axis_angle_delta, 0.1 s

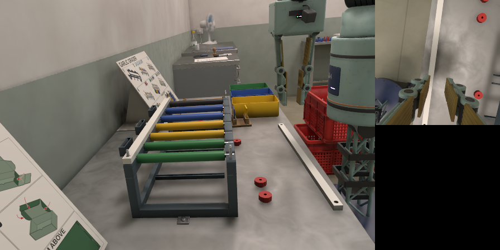R 416 496 164, 2 0 -100, 100 3 2, 32. Base. Camera 599 1302 372, 13 -94 -32, -99 -10 -9

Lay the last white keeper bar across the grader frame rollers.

position: -1.5 0.0 -1.0; rotation: -0.15 0.99 0.03 1.1
